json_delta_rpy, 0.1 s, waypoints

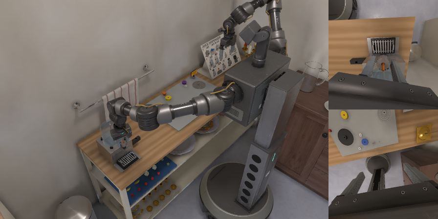R 372 -201 1177, 0 0 -100, 0 -100 0, 110. L 463 628 906, 0 0 -100, 26 96 0, 43. Base. Camera -489 1159 2094, 55 -50 -66, -70 -72 -4

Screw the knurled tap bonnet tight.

{"right": {"position": {"x": 0.0, "y": -0.1, "z": -0.1}}, "left": {"position": {"x": -0.2, "y": -0.2, "z": 0.1}, "rotation": {"roll": 0.0, "pitch": -0.1, "yaw": -0.3}, "grip": 0.02}}
